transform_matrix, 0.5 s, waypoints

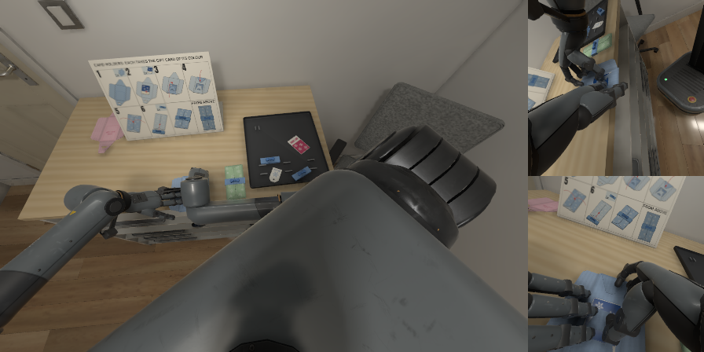R 491 0 867, 15 32 -94, 79 -61 -8, 33, tips 17 13 111, 27 81 112, 6 44 75, -13 40 66. L 475 155 874, 3 24 -97, 1 97 24, 48, tips 71 -87 87, 34 -146 93, 6 -157 97, -22 -148 93. Base. Camera 99 -38 1529, 36 -28 -89, -61 -79 0
right matrix: 0.598 0.788 0.146 0.491 0.727 -0.610 0.315 0.000 0.338 -0.082 -0.938 0.867; gripper: 0.033; thumb: 0.017 0.013 0.111; index: 0.027 0.081 0.112; middle: 0.006 0.044 0.075; ring: -0.013 0.040 0.066
left matrix: -1.000 0.009 0.028 0.475 0.016 0.970 0.242 0.155 -0.025 0.243 -0.970 0.874; gripper: 0.048; thumb: 0.071 -0.087 0.087; index: 0.034 -0.146 0.093; middle: 0.006 -0.157 0.097; ring: -0.022 -0.148 0.093
base: 0.000 0.000 0.000

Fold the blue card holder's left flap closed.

right matrix: 0.583 0.789 0.196 0.492 0.736 -0.615 0.283 -0.001 0.343 -0.021 -0.939 0.862; gripper: 0.035; thumb: 0.017 0.012 0.111; index: 0.027 0.084 0.112; middle: 0.006 0.044 0.074
left matrix: -0.997 -0.018 0.075 0.470 -0.002 0.978 0.211 0.174 -0.077 0.210 -0.975 0.884; gripper: 0.047; middle: 0.006 -0.156 0.098; ring: -0.022 -0.147 0.093
